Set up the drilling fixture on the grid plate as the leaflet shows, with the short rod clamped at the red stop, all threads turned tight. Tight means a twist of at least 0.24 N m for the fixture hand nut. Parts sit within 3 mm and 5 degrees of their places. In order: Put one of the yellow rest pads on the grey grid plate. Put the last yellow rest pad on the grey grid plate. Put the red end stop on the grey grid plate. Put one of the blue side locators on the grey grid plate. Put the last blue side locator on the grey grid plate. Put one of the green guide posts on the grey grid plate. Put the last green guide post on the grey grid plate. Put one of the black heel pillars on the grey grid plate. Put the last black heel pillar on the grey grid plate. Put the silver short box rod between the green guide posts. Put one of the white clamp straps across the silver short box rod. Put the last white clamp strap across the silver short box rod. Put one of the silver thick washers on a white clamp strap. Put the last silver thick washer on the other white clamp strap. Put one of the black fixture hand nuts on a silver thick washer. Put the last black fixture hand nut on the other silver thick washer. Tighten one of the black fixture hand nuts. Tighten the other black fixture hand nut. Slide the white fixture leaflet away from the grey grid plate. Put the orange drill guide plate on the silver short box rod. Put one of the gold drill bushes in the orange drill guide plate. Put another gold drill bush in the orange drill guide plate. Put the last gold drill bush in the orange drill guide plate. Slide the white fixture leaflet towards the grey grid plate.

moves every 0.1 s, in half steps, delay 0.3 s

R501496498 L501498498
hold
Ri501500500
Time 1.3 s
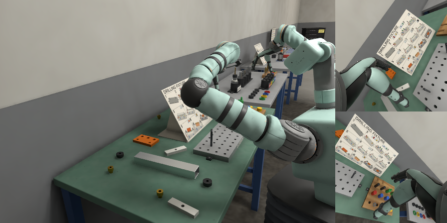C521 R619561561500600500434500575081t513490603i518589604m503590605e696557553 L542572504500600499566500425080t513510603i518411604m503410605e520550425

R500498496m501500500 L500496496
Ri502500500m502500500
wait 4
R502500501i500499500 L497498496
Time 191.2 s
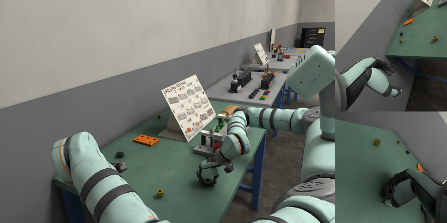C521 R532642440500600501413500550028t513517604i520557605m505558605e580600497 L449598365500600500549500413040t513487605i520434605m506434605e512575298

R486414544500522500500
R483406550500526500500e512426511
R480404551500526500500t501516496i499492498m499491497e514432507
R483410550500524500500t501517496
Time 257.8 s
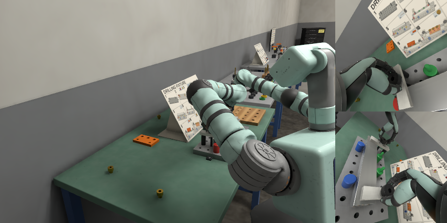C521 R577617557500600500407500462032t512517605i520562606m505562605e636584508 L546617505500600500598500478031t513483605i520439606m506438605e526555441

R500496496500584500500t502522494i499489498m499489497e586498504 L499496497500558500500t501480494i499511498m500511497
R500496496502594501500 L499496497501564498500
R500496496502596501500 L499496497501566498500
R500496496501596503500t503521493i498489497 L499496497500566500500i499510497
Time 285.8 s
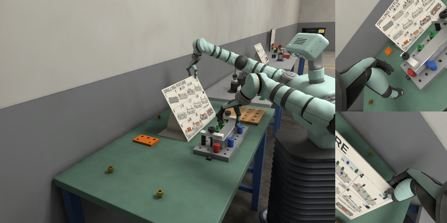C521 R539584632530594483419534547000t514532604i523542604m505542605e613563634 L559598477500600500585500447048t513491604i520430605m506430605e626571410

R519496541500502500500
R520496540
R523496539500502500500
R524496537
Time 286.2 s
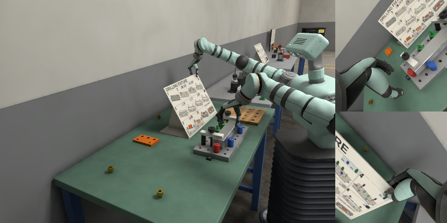C521 R542584641530594483419534548000t514532604i523542604m505542605e616563638 L559598477500600500585500447048t513491604i520430605m506430605e626571410

R524496537499504502500
R524496537
R524496537502502501500i494489495
R519496533
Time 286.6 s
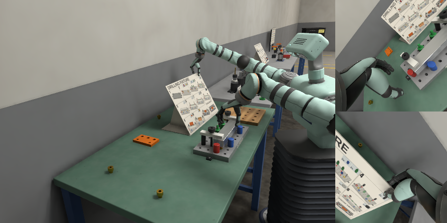C521 R546584650529594482420534549000t514532604i523542604m505542605e620564641 L559598477500600500585500447048t513491604i520430605m506430605e626571410

R516496526500502500500
R510496514
R507496504
hold
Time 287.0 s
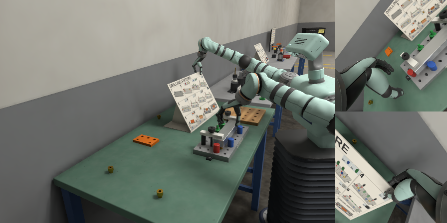C521 R550584657528594482421534551000t514532604i521542605m505542605e623564645 L559598477500600500585500447048t513491604i520430605m506430605e626571410

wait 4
R502496496
hold
hold
hold
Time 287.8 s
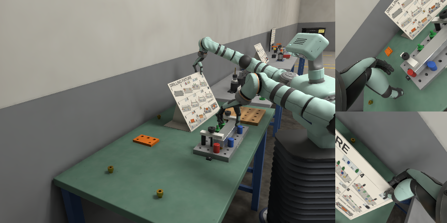C521 R551584659528594481421534551000t513532604i521542605m505542605e624564645 L559598477500600500585500447048t513491604i520430605m506430605e626571410

R514496512
R525496526
R530496534500502500500
R532496535
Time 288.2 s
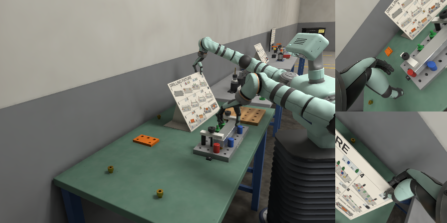C521 R551584659528594481421534551000t513532604i521542605m505542605e624564645 L559598477500600500585500447048t513491604i520430605m506430605e626571410

R533496533
R531496532
R530496534
R530496534500502500500
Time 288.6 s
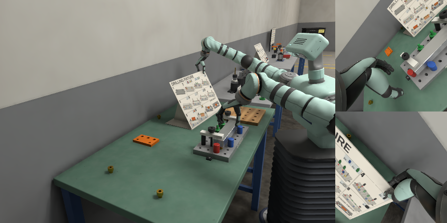C521 R557584667528594481422534552000t513532604i521542605m505542605e628564649 L559598477500600500585500447048t513491604i520430605m506430605e626571410

R530496534
R530496534t501523489
R530496534
R531496532500502500500
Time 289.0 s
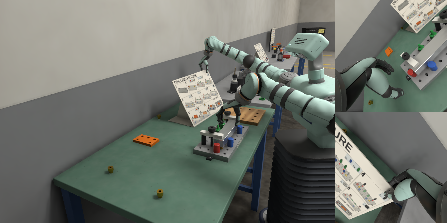C521 R562584674528594481422534552000t514532604i521543605m505542605e633565652 L559598477500600500585500447048t513491604i520430605m506430605e626571410

R531496532
R529496531
R525496529
R522496523
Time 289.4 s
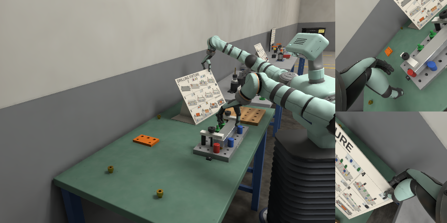C521 R569584682528594480423534553000t513532604i521543605m505542605e637565654 L559598477500600500585500447048t513491604i520430605m506430605e626571410

R514496512
hold
hold
hold
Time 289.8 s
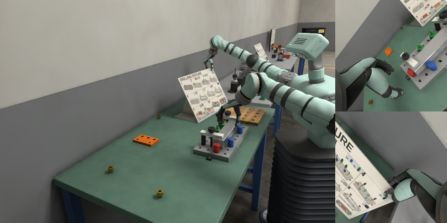C521 R573584688528594480423534553000t513532604i521543605m505542605e639565655 L559598477500600500585500447048t513491604i520430605m506430605e626571410

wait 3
R500496496
hold
hold
R504496497
Rt500517493i497491496m499489494 L501498494t500503500i500498500m500498500
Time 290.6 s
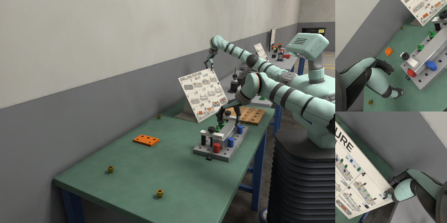C521 R574584689528594480423534553000t513532604i521543605m505542605e639565655 L559598477500600500585500447048t513491604i520430605m506430605e626571410

Rt500506498i499497499m500496498 L500498470500498500500t500508500i500492500m500492500
Rt500499500i500501500m500501500 L497500449500492500500t500513500i500487500m500487500
Rt500499500m500502500 L498500452500480500500t500516499i500487500m500483500
Rt500499500i500502500m500502500 L498498465500470500500i500491499
Rt500498500i500502500m500502500 L497498471500464500500t500507499i500493499
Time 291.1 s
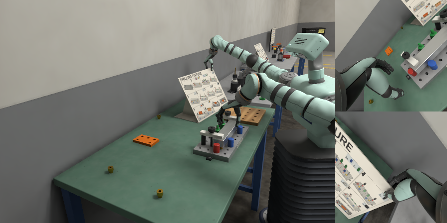C521 R573584689528594480423534553000t513532604i521543605m505542605e639565655 L559598476500600500585500447051t513493604i520429605m506429605e628571409

Rt500495500i500507500m500507500 L498500470500464500500
Rt499488500i500513500m500513500 L499500468499464502500
R504492497t499484500i500517500m500518500 L500500466499464502500
R504476497t500486500i499515500m500516500 L499498463500464500500
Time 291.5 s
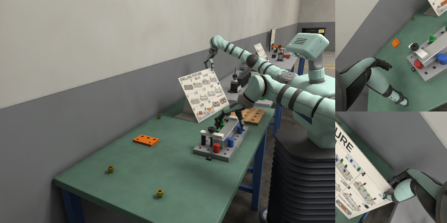C521 R573584688528594480423534553003t513529604i521545605m505544605e639565655 L558599466500600500594500466080t513510603i520413605m506411605e632570407

R504460497t500493500m500510500 L496500460500464500500
R504454497 L495502457500464500500
R505454496 L498500456500464500500
R515460485504502502500 L498500456500464500500
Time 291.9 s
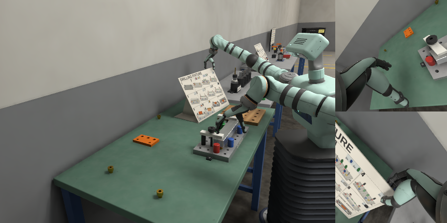C521 R574583689528594480423534553030t513517604i521559605m505559605e638564654 L557599460500600500599500490080t513510603i520411604m506411605e634568406

R531468475506502505500 L497500453498464499500
R548478464507500508500 L497498453497464501500
R557488451506498510500 L497500453499464502500
R549500433503494511500 L498502452500464500500
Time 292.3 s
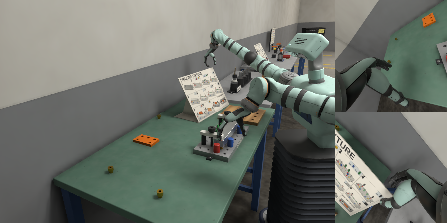C521 R574573687527594481423533554041t513513604i520566605m505566605e636560651 L556600449500600501598500521080t513510603i520411604m506411605e636568406

R531510419503492511500 L496502451500462500500
R509518410503488511500 L493502449500464500500
R492524403502484510500 L493502449498464499500
R486526402500482509500 L495502453498464499500
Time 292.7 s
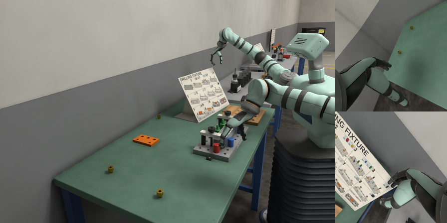C521 R584570677520597487419524554041t513513604i520566605m505566605e656561659 L555601439500600500588500548080t513510603i520411604m506411605e636568406

R486528405500482509500 L496500455499464502500
R487528403502482510500 L497500458499464502500
R487528403502482510500 L498502461498464499500
R486528402503482508500 L499502463498464499500
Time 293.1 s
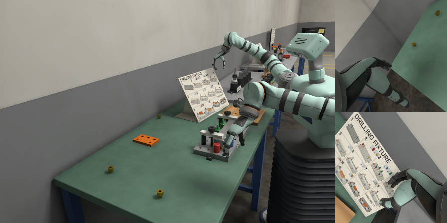C521 R583576657514599493412515546041t513513604i520566605m505566605e664561660 L553602428501600501571499570080t513510603i520411604m506411605e634568406

R486528402503484508500 L498502465499464502500
R486528405502484510500 L497500467499464502500
R487526412502484510500e461502493 L499502468500464500500
R489520426501486507500 L499504463500468500500
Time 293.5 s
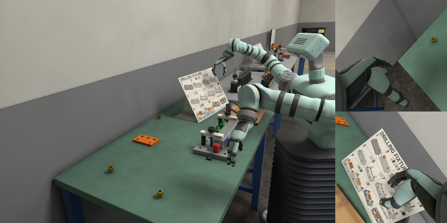C521 R579582636507600497406508534041t513513604i520566605m505566605e661562660 L552603419501600500549500587080t513510603i520411604m506411605e631568408

R493512444500488504500 L497506458497474501500
R500506470500494504500 L497512462497480501500
L499516472500486500500
L501510485500492500500
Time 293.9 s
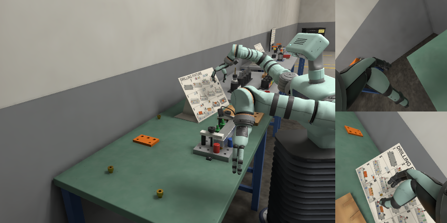C521 R576588617501600500403501524041t513513604i520566605m505566605e653563659 L551604411500600501524499597080t513510603i520411604m506411605e628568409

hold
R502498501
hold
hold
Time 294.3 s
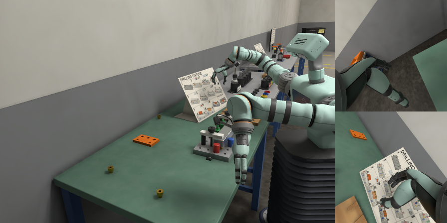C521 R575589613499600500402499521041t513513604i520566605m505566605e652563659 L550607404500600500512500599080t513510603i520411604m506411605e626570410

hold
hold
R503498504 L503496504
hold
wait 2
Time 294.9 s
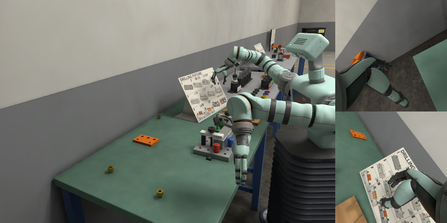C521 R575590613499600500402499521041t513513604i520566605m505566605e652563659 L550607404500600500512500599080t513510603i520411604m506411605e626570410

B500500498
B500502492
B500506482
B500509472
L502498496 B501512464
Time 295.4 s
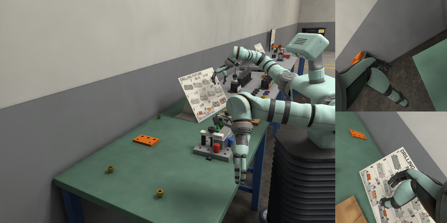C521 R576590614499600500402499521041t513513604i520566605m505566605e652563659 L549607405500600500513500599080t513510603i520411604m506411605e626570410

B501515455
B501517447
L503498499 B501519441
B502522435
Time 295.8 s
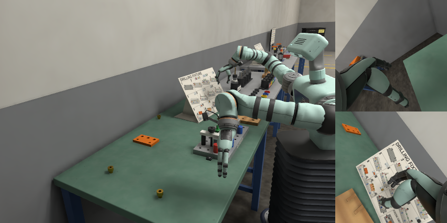C521 R584590621499600500405499531041t513513604i520566605m505566605e662563658 L538607415500600500522500598080t513510603i520411604m506411605e616570412

B502523429
B502524425
B502525423
B502526421
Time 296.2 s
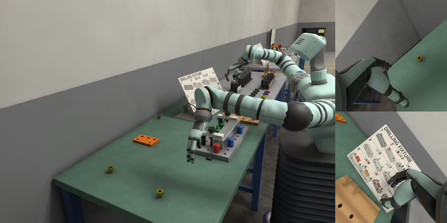C521 R601590631499600500412499548041t513513604i520566605m505566605e685563653 L517607437500600500540500592080t513510603i520411604m506411605e595570419

B502526420
B502526421
B502525423
B502524426
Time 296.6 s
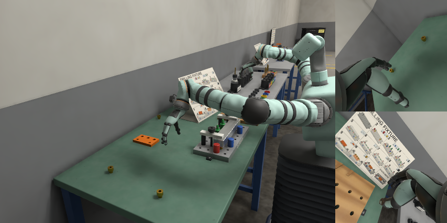C521 R626590638499600500426499568041t513513604i520566605m505566605e712563640 L498607471500600500561500579080t513510603i520411604m506411605e570570434

B502523431
B502521436
B501519441
B501517449
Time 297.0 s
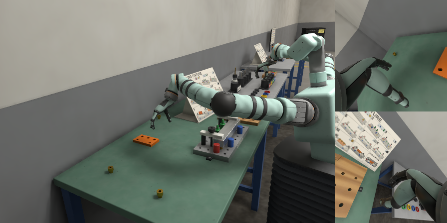C521 R651590640500600501444499583041t513513604i520566605m505566605e736563621 L488607506500600500578500563080t513510603i520411604m506411605e549570455

B501514457
B501511465
B500508474
B500505484
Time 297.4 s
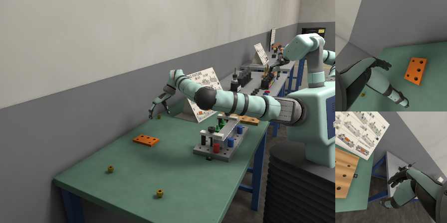C521 R669590637500600501459499591041t513513604i520566605m505566605e750563603 L486607533500600500587500549080t513510603i520411604m506411605e536570474

B500502493
hold
hold
hold
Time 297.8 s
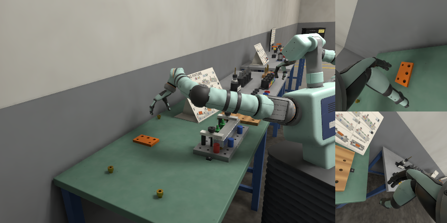C521 R677590635500600501466499594041t513513604i520566605m505566605e756563594 L486607545500600500591500542080t513510603i520411604m506411605e532570483

hold
L489512492500496500500
L476528485500490500500
L471534483500478500500
L469534482500470500500
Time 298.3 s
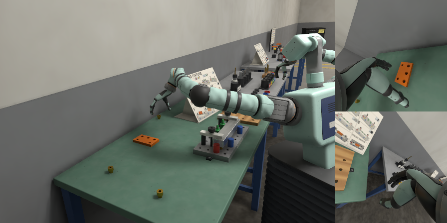C521 R677590635500600501466499594041t513513604i520566605m505566605e756563594 L486607545500600500591500542080t513510603i520411604m506411605e532570483

L467540481500466500500
L464544479501466503500
L462548478501466503500
L462550478499466502500
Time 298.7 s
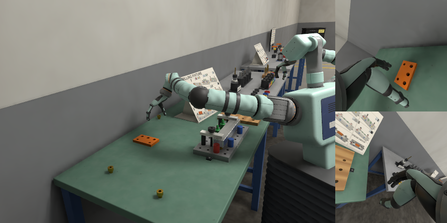C521 R677590635500600501466499594041t513513604i520566605m505566605e756563594 L481614542501600500585500553080t513510603i520411604m506411605e531573486

L465546480499470502500
L471542483502474501500
L480538487502482501500
L488536489499490502500
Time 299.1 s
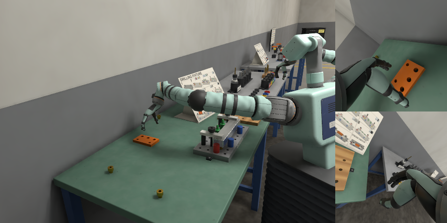C521 R677590635500600501466499594041t513513604i520566605m505566605e756563594 L471626537501600500565500576080t513510603i520411604m506411605e531579494

L494520495
L499504497
hold
hold
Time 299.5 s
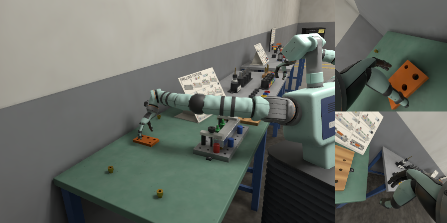C521 R677590635500600501466499594041t513513604i520566605m505566605e756563594 L466635534501600500554500584080t513510603i520411604m506411605e532585501

L504508500500498500500
L504518500
L503520499
L503518499
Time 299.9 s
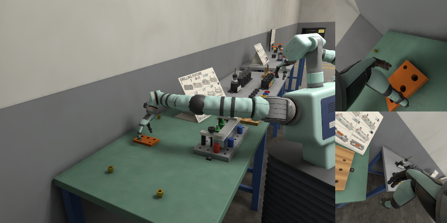C521 R677590635500600501466499594041t513513604i520566605m505566605e756563594 L465637534500600500553500585080t513510603i520411604m506411605e532586502

L504512497
L504506497
L504502497
hold
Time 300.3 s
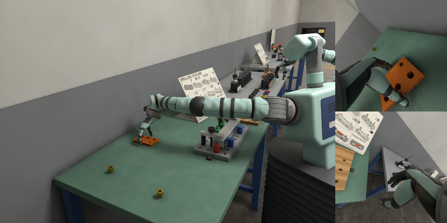C521 R677590635500600501466499594041t513513604i520566605m505566605e756563594 L465642535500600500553500585080t513510603i520411604m506411605e532588503

hold
Lt500498501i500506501m500504500
Lt500496501i500508501m500506500
Lt500495501i500507501m500506500
Lt500495501i500505500m500506500
Li500501500m500506500
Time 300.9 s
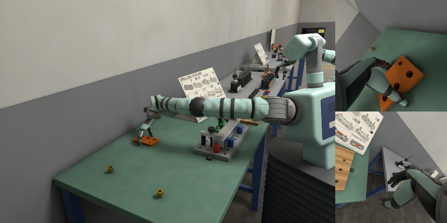C521 R677590635500600501466499594041t513513604i520566605m505566605e756563594 L465643535500600500553500585080t513510603i520412605m506411605e532589503

Lt500497500m500506500
Lt500495502i500504501m500503501
Lt501479502i499513501m499511500
Lt501463499i499520500m499519498
